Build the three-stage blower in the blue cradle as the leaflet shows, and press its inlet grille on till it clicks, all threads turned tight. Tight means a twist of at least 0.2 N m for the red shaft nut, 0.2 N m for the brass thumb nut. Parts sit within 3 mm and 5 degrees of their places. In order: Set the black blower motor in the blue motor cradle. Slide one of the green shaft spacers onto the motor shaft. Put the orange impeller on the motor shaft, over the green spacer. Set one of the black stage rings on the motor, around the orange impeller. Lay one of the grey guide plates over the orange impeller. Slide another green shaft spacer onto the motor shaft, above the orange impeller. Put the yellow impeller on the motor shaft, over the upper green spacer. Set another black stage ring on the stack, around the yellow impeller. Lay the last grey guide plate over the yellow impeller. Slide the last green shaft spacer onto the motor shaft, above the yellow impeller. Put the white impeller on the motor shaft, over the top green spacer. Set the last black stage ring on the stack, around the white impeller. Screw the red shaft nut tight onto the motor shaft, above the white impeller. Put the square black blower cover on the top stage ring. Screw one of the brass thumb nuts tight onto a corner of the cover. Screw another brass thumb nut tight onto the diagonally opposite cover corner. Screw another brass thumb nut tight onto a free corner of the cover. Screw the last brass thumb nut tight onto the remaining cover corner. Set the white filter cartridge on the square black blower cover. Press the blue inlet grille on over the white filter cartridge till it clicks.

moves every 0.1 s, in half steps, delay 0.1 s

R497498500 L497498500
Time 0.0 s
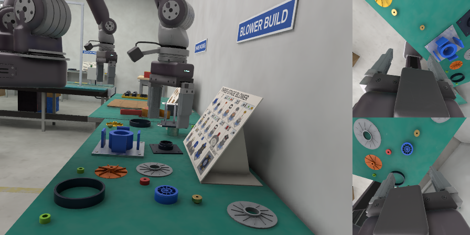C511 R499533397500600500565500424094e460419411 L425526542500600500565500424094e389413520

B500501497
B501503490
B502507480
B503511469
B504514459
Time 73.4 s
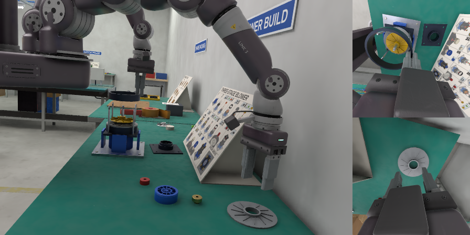C511 R555564397500600500545500411056e504461410 L469532498500600501600500508005e424420502

L497498500
hold
R496500498 L499502498
R496518495 L498512497
R495538491 L496524495
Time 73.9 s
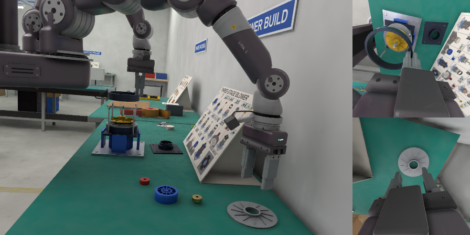C511 R555564397500600500545500411056e504461410 L469532497500600500600500510005e424420501

R497552490 L498528497
R495556491 L497530500502500499500
R495550494 L497534500
R495540497 L497544500
R497522500 L497554502500500500500
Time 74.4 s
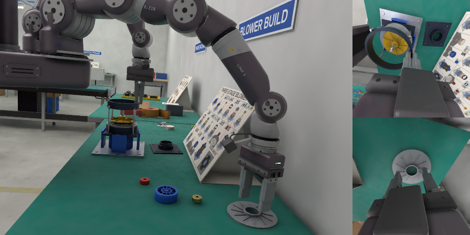C511 R554578394499600500545500411056e505473409 L469540496500600501600500510005e429425500

R498510501500500497460 L497560502
R497502502502500499460 L498548501
R496500501500500500460 L497530500
R497498500500500500490 L497512500
R497498500500500500490
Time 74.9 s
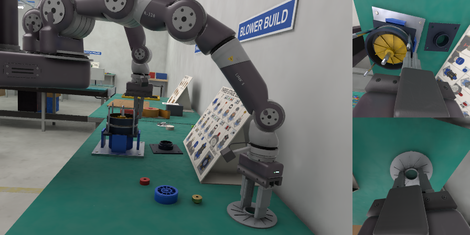C511 R554581394500600500546500411038e505476408 L469553496500600501600500510005e435434499

R497498500500500500490
hold
hold
hold
L496498501500500500511
hold
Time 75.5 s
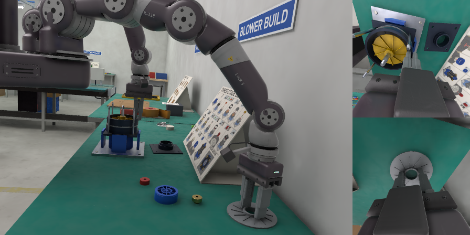C511 R554581394500600500546500411038e505476408 L469554496500600501600500510005e435435499

L497498500
hold
R495484504 L497486500
R492462506 L497460500
R481440518 L497434500
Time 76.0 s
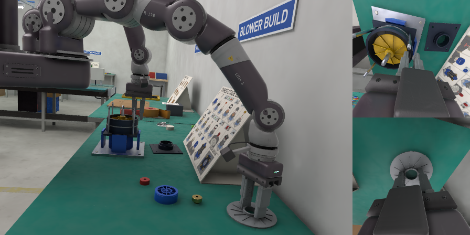C511 R554580394500600500546500411038e505475408 L469553496500600501600500510016e435434499

R463428537 L496418501
R453424553 L491426507498500501522
R446424561 L485450520
R444428562 L473480537
R444430562 L458500559
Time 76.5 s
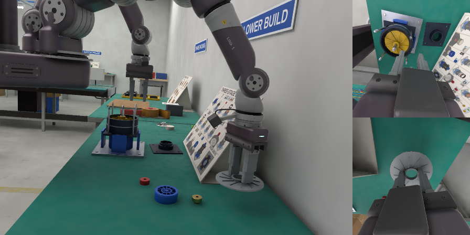C511 R545563405501600500545499411038e501452415 L468536498500600500600500510038e426422501

R443430563 L446514576500502500500
R443430563 L437518585
R441434567 L434520591503502500500
R438444570 L435520589
R435454572 L437520588503502500500
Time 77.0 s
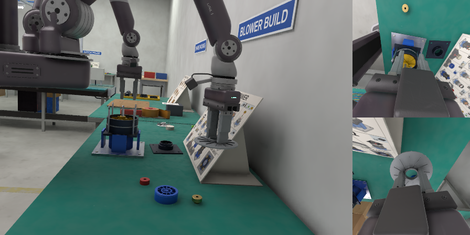C511 R531545422501600500545499411038e490430425 L454539518500600499600500509038e421420513

R433464576 L435520589
R430474579 L435520589
R428484580 L435522589503502500500
R428490580 L435522589
R429490581 L435520589501502502500
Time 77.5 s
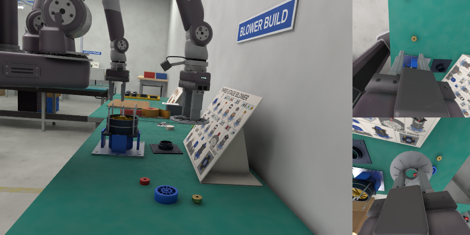C511 R514537443500600499545499411038e478419437 L438545542500600499600500507038e415422529

R428492580 L435520589
R428492580 L435520589
R428492580503498500500 L435520589503502500500
R428492580 L435520589
R428492580501500502500 L435520589504502502500
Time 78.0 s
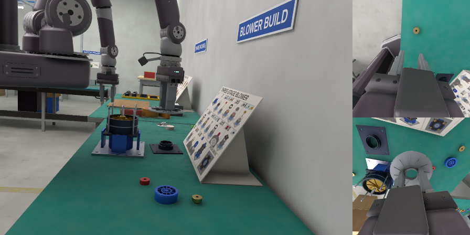C511 R495535465501600499546499411038e467415450 L421550566501600499600499506038e406427547

R431492580 L437520588
R431492580 L437520588
R429492581 L435520589501502502500
R431492580 L437518588
R433492576 L439518587
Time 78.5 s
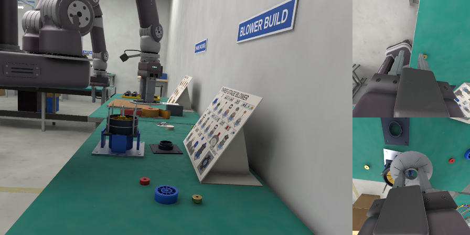C511 R477533487501600499546499411038e455414462 L404556590501600499600499504038e394435563

R441494567 L447516575
R454496552 L458512556504502502500
R471496531 L473506534
L488500514
R497498500
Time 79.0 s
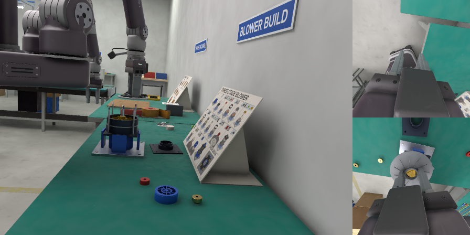C511 R463532504500600499546499411038e447415470 L392561608500600500600500503038e386443571

hold
L500498500500500500500
hold
hold
hold
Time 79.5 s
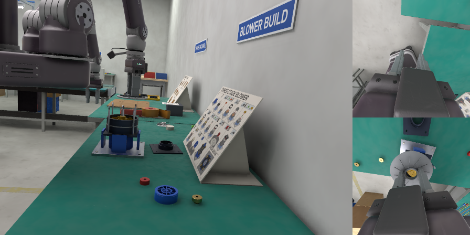C511 R463532504500600500546500411038e447415470 L392561608500600500600500503038e386443572

hold
R502498493 L502496493
hold
hold
L500498497
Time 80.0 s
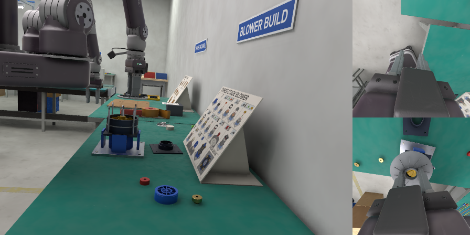C511 R463532503500600500546500411038e447415469 L392560608500600500600500503038e386443571

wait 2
B500502497
B500505490
B500510481
R499500498 B500514472
B500519463
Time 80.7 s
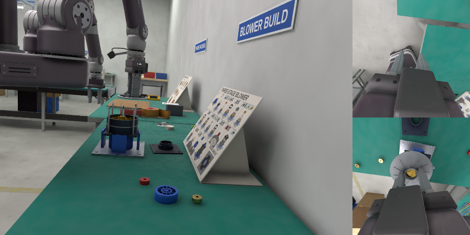C511 R463532503500600500543500410038e446415470 L395560609500600500600500500038e388443573

B500523455
B500527447
B500529442
B500533435
B501535431
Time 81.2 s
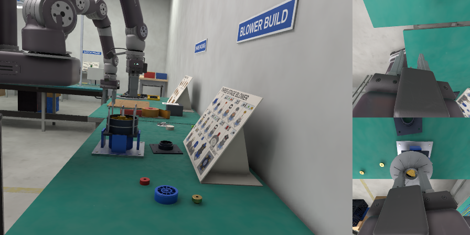C511 R463532500500600500526500404038e441416470 L415560617500600500598500482038e402443583

R499498498 B501537427
B501540422
B501541419
B502541418
B502542417
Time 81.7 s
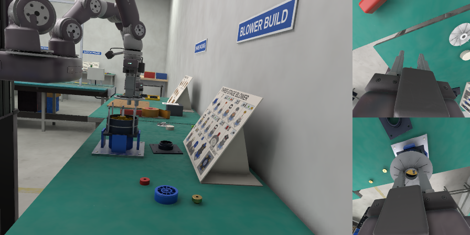C511 R461532496500600500499500400038e432415473 L448560622500600500590500456038e426443592

B501541419
B501541419
B501540422
B501538425
B501536429
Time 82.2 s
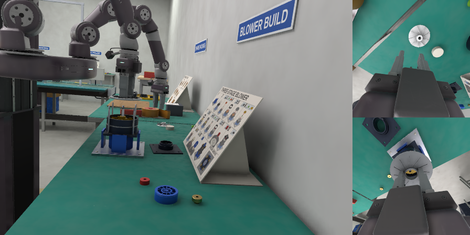C511 R459532492500600500468500405038e424415479 L484560616500600500572500430038e454443594

B501534433
B501530440
B500527446
B500523455
R496498498499500498500 B500520462
